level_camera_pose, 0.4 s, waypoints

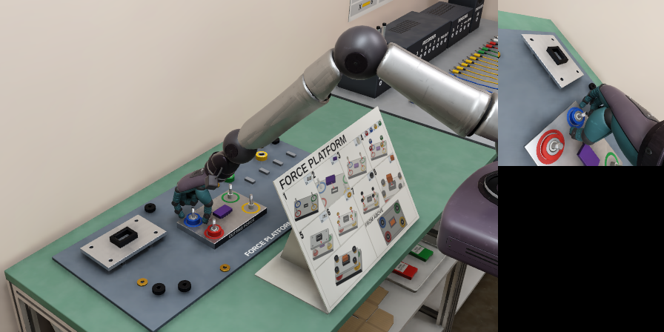R -125 909 1226, 0 100 0, -95 0 32, 29, tips 15 16 124, 15 77 125, 6 44 67, -10 40 59, -22 40 53. Base. Camera 951, 1 53 85, 100 -1 0
R469727556500600500405500532029t500500500i500500500m500500500r500500500l500500500 B500500500

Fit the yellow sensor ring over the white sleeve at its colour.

R469726556500600500405500532029i500501500m500500506r500501503l500499506
